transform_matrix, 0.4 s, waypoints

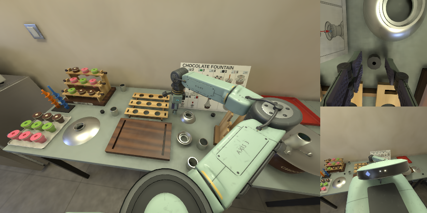R 727 -29 36, 0 0 -100, -100 -6 0, 40. Base. Camera 236 10 550, 70 9 -71, 12 -99 0
matrix: 0.059 -0.998 0.000 0.727 -0.998 -0.059 -0.004 -0.029 0.004 0.000 -1.000 0.036; gripper: 0.040
base: 0.000 0.000 0.000

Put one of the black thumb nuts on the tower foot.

matrix: 0.060 -0.998 0.001 0.727 -0.998 -0.060 -0.004 -0.029 0.004 0.000 -1.000 0.030
